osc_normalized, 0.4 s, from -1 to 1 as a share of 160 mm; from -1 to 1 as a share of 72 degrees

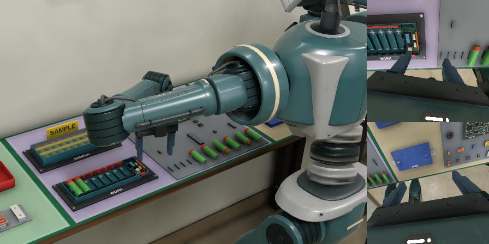R 313 -322 221, -1 -1 -100, -1 -100 1, 110. L 303 282 61, 0 0 -100, -27 -96 0, 75. Base. Camera -739 1025 934, 67 -54 -52, -60 -80 5

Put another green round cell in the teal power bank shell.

[0.000, 0.000, 0.000, 0.000, 0.000, 0.000, -1.00, -0.085, -0.533, -0.031, -0.002, -0.003, -0.577, -0.36, 0.000, 0.000, 0.000]
